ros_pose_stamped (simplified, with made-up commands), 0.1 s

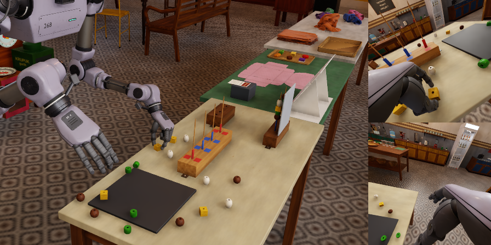R 549 -401 334, 4 37 -93, 97 -23 -6, 96, tips 15 -12 123, 26 105 124, 5 106 125, -16 106 122, -40 102 103. L 376 212 23, -4 -24 -97, -100 7 2, 18, tips 15 -24 124, 22 -69 126, 5 -43 74, -11 -40 66, -27 -38 59. Base. Camera 1137 -1115 857, -40 81 -43, 88 46 6
right_pose: {position: {x: 0.5495, y: -0.4015, z: 0.3337}, orientation: {x: -0.774, y: -0.604, z: -0.131, w: 0.138}}
right_gripper: {position: 0.0960}
right_thumb: {thumb_x: 0.0150, thumb_y: -0.0121, thumb_z: 0.1231}
right_index: {index_x: 0.0259, index_y: 0.1054, index_z: 0.1244}
right_middle: {middle_x: 0.0050, middle_y: 0.1063, middle_z: 0.1253}
right_ring: {ring_x: -0.0161, ring_y: 0.1062, ring_z: 0.1217}
right_little: {little_x: -0.0397, little_y: 0.1020, little_z: 0.1032}
left_pose: {position: {x: 0.3758, y: 0.2121, z: 0.0225}, orientation: {x: 0.677, y: -0.726, z: 0.077, w: 0.098}}
left_gripper: {position: 0.0175}
left_thumb: {thumb_x: 0.0150, thumb_y: -0.0239, thumb_z: 0.1245}
left_index: {index_x: 0.0225, index_y: -0.0694, index_z: 0.1259}
left_middle: {middle_x: 0.0050, middle_y: -0.0434, middle_z: 0.0742}
left_ring: {ring_x: -0.0113, ring_y: -0.0402, ring_z: 0.0661}
left_little: {little_x: -0.0270, little_y: -0.0376, little_z: 0.0592}
base: {forward: 0.0000, left: 0.0000, turn_left: 0.000}

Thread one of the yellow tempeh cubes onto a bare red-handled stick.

right_pose: {position: {x: 0.5493, y: -0.4010, z: 0.3338}, orientation: {x: -0.774, y: -0.604, z: -0.131, w: 0.138}}
left_pose: {position: {x: 0.3746, y: 0.2108, z: 0.0171}, orientation: {x: 0.679, y: -0.724, z: 0.076, w: 0.098}}
left_gripper: {position: 0.0108}
left_thumb: {thumb_x: 0.0147, thumb_y: -0.0283, thumb_z: 0.1245}
left_index: {index_x: 0.0220, index_y: -0.0633, index_z: 0.1259}
left_middle: {middle_x: 0.0050, middle_y: -0.0433, middle_z: 0.0733}
left_ring: {ring_x: -0.0114, ring_y: -0.0402, ring_z: 0.0662}
left_little: {little_x: -0.0273, little_y: -0.0374, little_z: 0.0588}
